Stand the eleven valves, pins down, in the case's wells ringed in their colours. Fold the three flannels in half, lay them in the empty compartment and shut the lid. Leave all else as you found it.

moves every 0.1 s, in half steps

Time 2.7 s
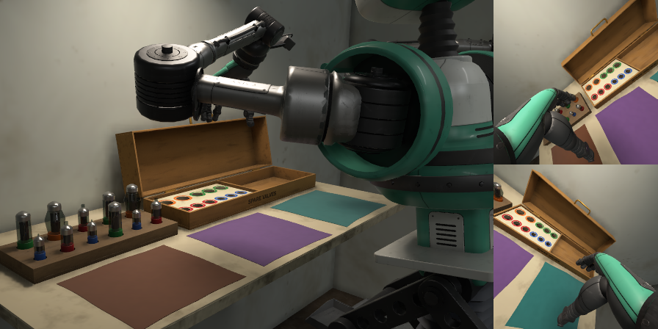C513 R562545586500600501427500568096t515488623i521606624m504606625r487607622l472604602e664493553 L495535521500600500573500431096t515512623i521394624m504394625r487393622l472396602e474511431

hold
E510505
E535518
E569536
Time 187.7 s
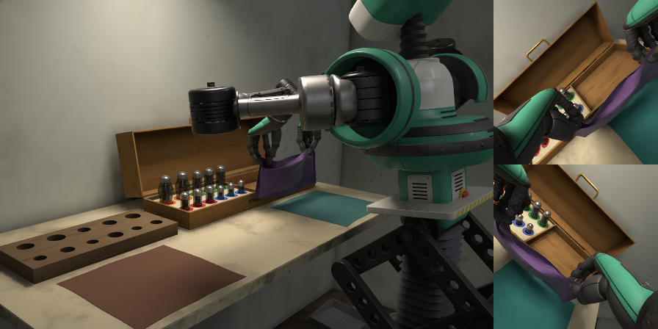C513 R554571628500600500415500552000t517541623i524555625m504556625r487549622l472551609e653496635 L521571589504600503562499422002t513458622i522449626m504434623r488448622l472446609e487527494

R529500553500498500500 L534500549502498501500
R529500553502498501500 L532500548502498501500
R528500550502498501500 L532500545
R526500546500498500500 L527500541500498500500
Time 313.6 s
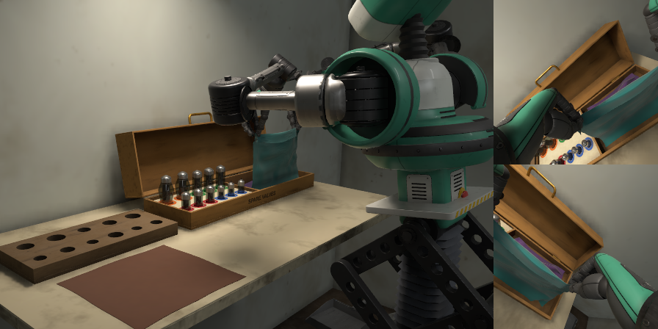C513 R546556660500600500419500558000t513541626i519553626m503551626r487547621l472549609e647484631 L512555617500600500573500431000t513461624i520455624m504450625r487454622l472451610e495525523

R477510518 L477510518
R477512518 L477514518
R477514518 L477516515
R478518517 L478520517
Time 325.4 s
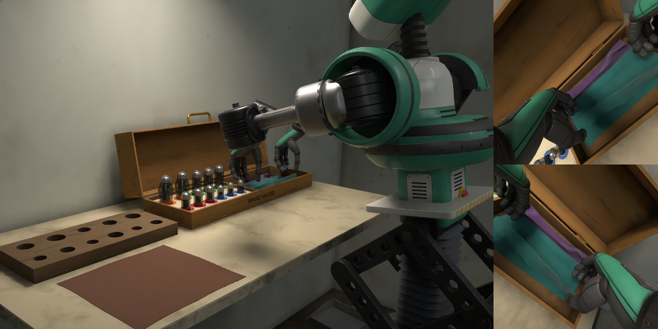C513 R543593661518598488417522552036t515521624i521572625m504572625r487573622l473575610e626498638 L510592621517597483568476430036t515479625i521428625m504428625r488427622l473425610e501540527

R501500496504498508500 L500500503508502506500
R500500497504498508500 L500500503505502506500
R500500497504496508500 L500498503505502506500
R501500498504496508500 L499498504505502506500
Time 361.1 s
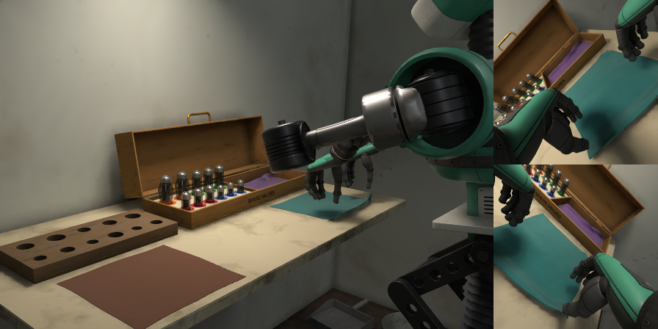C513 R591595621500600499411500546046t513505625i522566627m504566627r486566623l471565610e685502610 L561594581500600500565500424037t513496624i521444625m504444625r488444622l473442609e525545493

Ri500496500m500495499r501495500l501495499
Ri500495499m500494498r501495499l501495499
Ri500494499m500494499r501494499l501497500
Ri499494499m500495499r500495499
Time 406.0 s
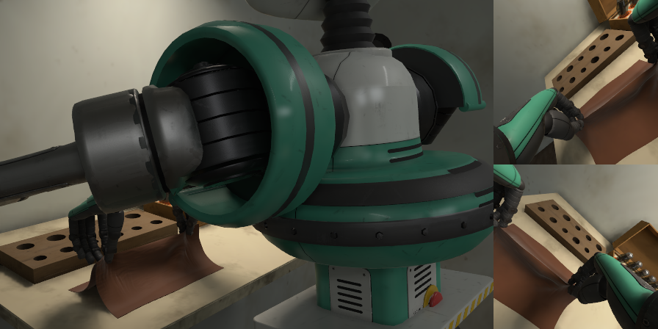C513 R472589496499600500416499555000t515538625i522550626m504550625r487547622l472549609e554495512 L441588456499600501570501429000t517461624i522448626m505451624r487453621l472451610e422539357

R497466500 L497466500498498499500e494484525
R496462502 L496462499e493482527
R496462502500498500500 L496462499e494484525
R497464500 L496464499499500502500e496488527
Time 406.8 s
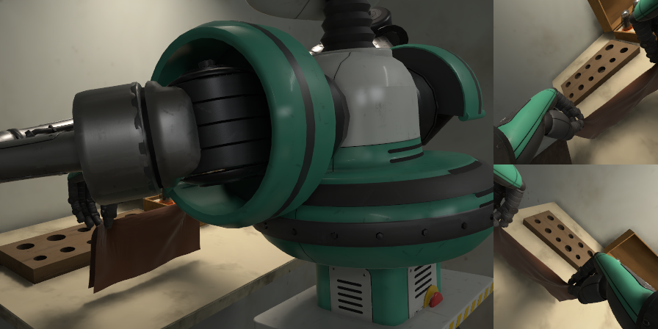C513 R473572497499600499416499554000t515538625i522550626m504550625r487547622l472549609e562488510 L442572457498600500571501430000t517461624i522448626m505451624r487453621l472451610e420533360

R507470525e573502505 L509468521
R512480531500498500500 L515480530
R517486539 L518484537
R519496543500500500500 L521494539
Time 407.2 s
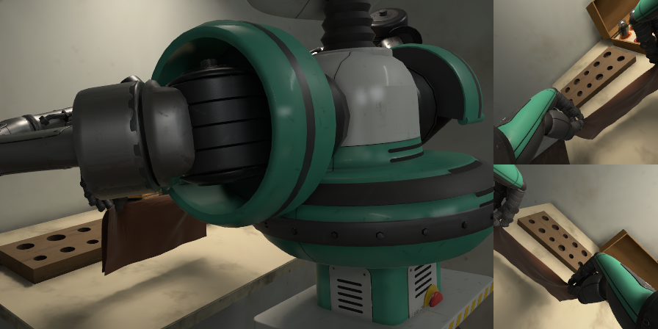C513 R477567504498600499415499553000t515538625i522550626m504550625r487547622l472549609e570488511 L446567463499600499571501430000t517461624i522448626m505451624r487453621l472451610e420532368

R520498544 L522498542
R520500544 L523500543
R519500543 L522500542
R520500544 L522500542
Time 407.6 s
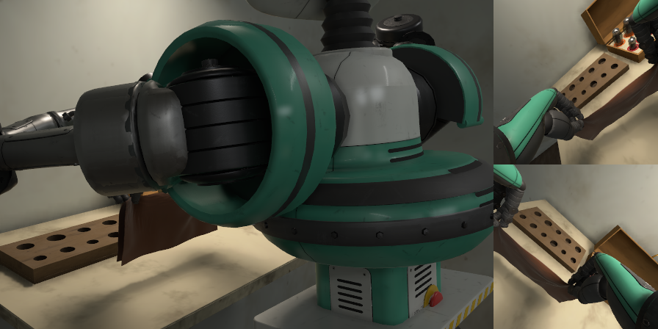C513 R482567513498600499415499553000t515538625i522550626m504550625r487547622l472549609e578491511 L451566472499600499571501430000t517461624i522448626m505451624r487453621l472451610e422532379

R520500544 L522500542
R520500544 L524500542e522490572
R518500544 L523500541e524488571
R519500543 L522500542e526490567
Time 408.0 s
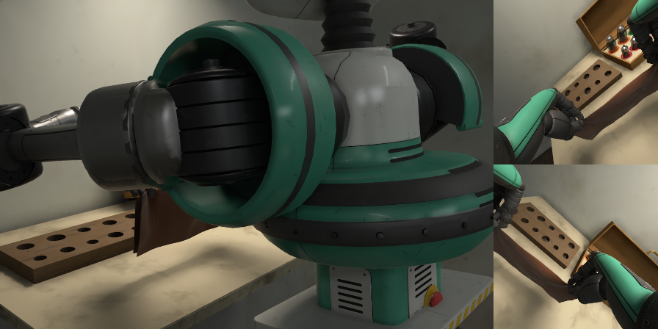C513 R487566522499600499415499553000t515538625i522550626m504550625r487547622l472549609e586494510 L457565481498600499571501430000t517461624i522448626m505451624r487453621l472451610e425531390

R518500540 L520500541
R513498534 L516500533
R508502523 L511502520
R502502511 L503502510
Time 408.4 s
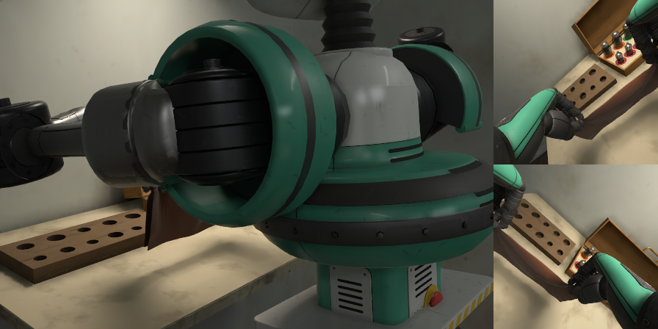C513 R491566527499600499415500553000t515538625i522550626m504550625r487547622l472549609e590496510 L460565487498600499571501430000t517461624i522448626m505451624r487453621l472451610e428531397

hold
R496502502
hold
hold
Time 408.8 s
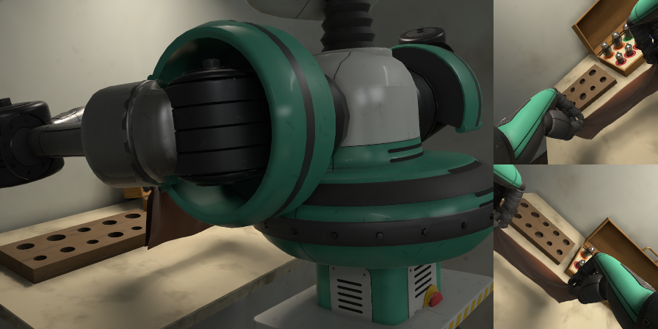C513 R491566528499600499415500553000t515538625i522550626m504550625r487547622l472549609e591496510 L460565487498600499571501430000t517461624i522448626m505451624r487453621l472451610e428531397

R494502501502500501500
hold
hold
R497504500
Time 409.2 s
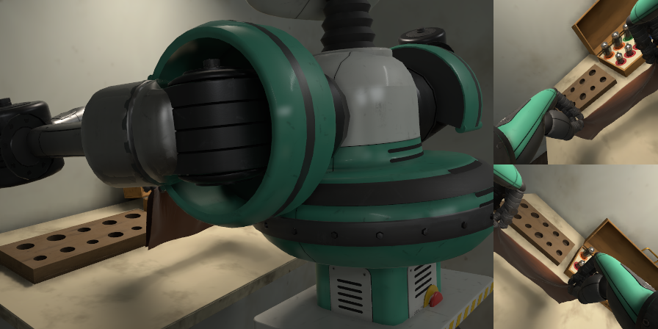C513 R491566528498600500415499553000t515538625i522550626m504550625r487547622l472549609e591496510 L460565487498600499571501430000t517461624i522448626m505451624r487453621l472451610e428531397

hold
hold
hold
hold
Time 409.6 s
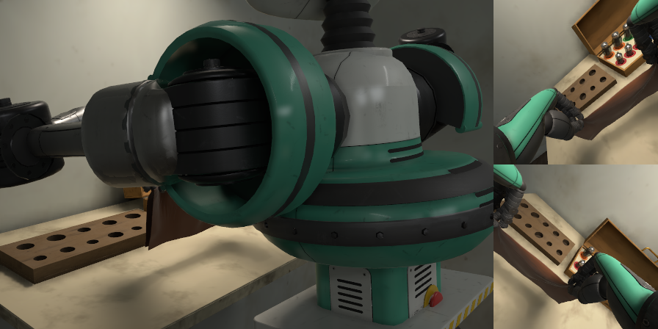C513 R491566528498600499415499553000t515538625i522550626m504550625r487547622l472549609e591497510 L460565487498600499571501430000t517461624i522448626m505451624r487453621l472451610e428531397

hold
hold
hold
hold
hold
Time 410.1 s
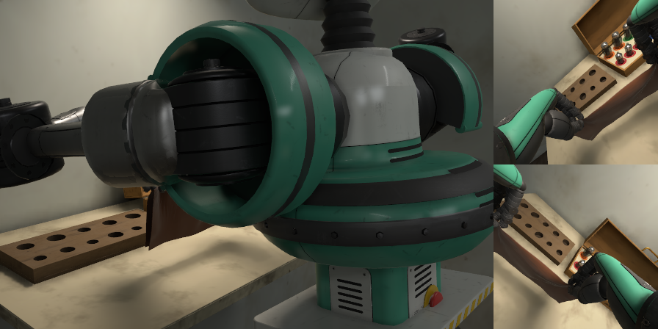C513 R491566528498600499415499553000t515538625i522550626m504550625r487547622l472549609e591497510 L460565487498600499571501430000t517461624i522448626m505451624r487453621l472451610e428531397

B501496500
B503489500
B505481500
B507474500
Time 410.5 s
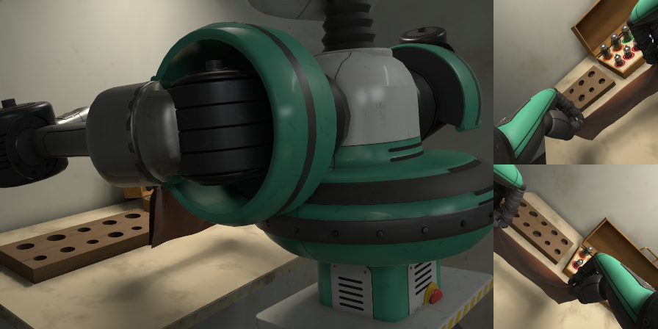C513 R492566531498600500415499553000t515538625i522550626m504550625r487547622l472549609e593497514 L462565490499600500571501430000t517461624i522448626m505451624r487453621l472451610e430531401

B508466500
B509460500
B510455501
B513449499
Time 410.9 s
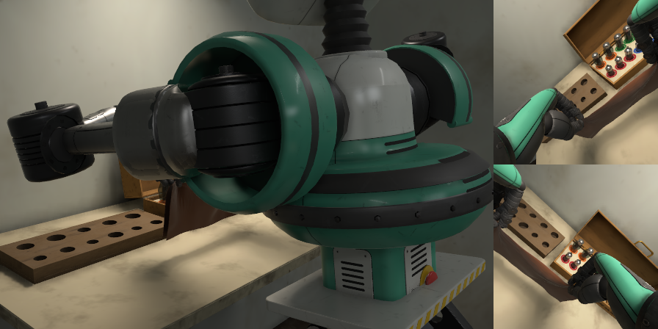C513 R499566545499600500415499553000t515538625i522550626m504550625r487547622l472549609e605499527 L468565505499600500572500430000t517461624i522448626m505451624r487453621l472451610e440531418

B516442497
B517438497
R495504504498500499500 B518435498
B519433499
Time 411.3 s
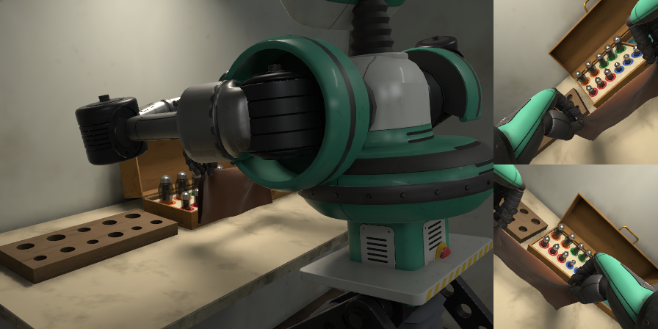C513 R514567569498600499416499554000t515538625i522550626m504550625r487547622l472549609e618499550 L483565529499600499571501430000t517461624i522448626m505451624r487453621l472451610e453531442

B519431499
B519430498
R502500501 B518429498
B518430499
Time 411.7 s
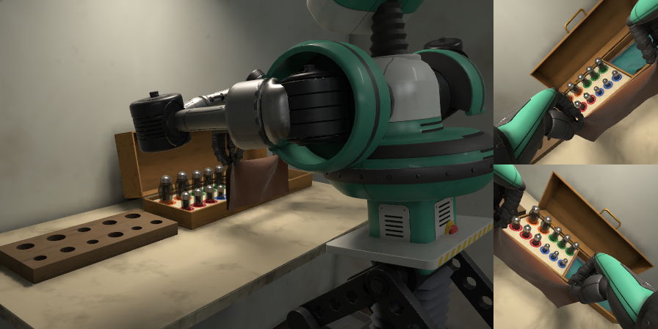C513 R529566596498600499416499554000t515538625i522550626m504550625r487547622l472549609e633499577 L498565556499600499571501429000t517461624i522448626m505451624r487453621l472451610e467531469

B518432499
B517434499
B516437499
B515441499
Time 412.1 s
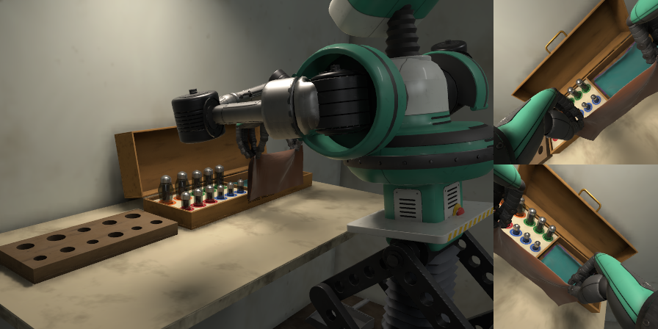C513 R543567622498600499416499554000t515538625i522550626m504550625r487547622l472549609e647499602 L512565582499600499571501429000t517461624i522448626m505451624r487453621l472451610e481531494

B514445499
B513450499
B512456500
B510463499
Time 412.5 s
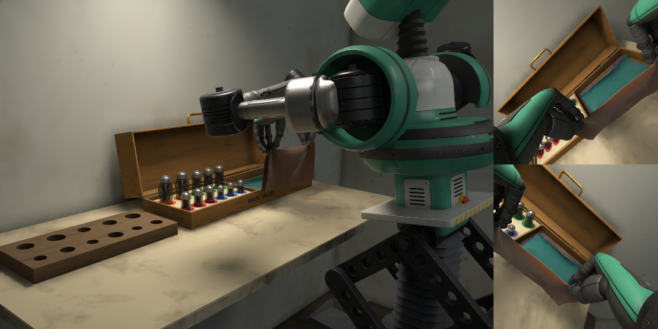C513 R555567641498600499416499555000t515538625i522550626m504550625r487547622l472549609e658499621 L523565601498600499570501429000t517461624i522448626m505451624r487453621l472451610e492531514

B508470499
B506477499
B504484500
B502492500
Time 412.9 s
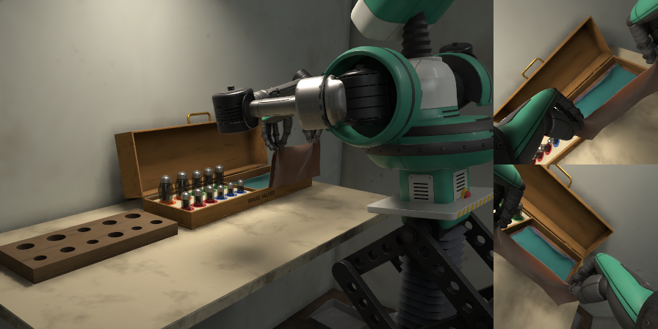C513 R560567651498600499416499555000t515538625i522550626m504550625r487547622l472549609e664499630 L529565611498600499570501429000t517461624i522448626m505451624r487453621l472451610e497531524

hold
hold
hold
hold
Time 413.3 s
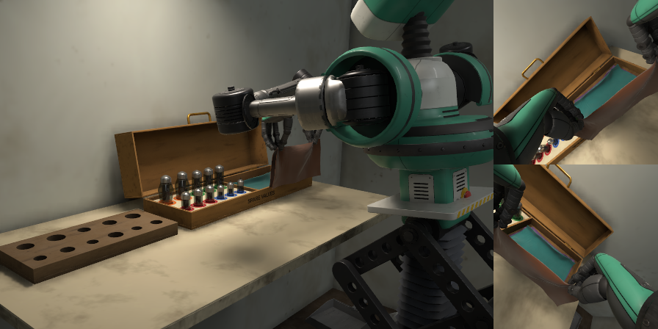C513 R560566650499600499416499555000t515538625i522550626m504550625r487547622l472549609e664499631 L529565611499600500570501429000t517461624i522448626m505451624r487453621l472451610e497531524

hold
hold
hold
hold
